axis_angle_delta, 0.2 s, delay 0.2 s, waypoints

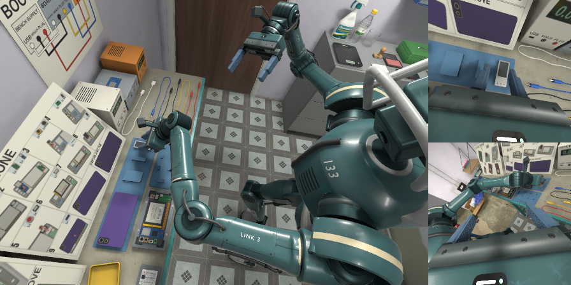R 396 -154 338, 17 86 -48, 82 -40 -41, 110. L 649 62 53, 61 19 -77, 29 -96 -1, 40. Base. Camera 339 368 750, 10 -52 -85, -91 -39 14

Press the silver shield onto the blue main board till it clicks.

right position: -0.1 0.0 0.0; rotation: 0.87 0.15 0.48 0.1
left position: 1.2 -1.0 -1.1; rotation: -0.37 -0.85 -0.37 0.4
base: 0.0 0.1 0.0
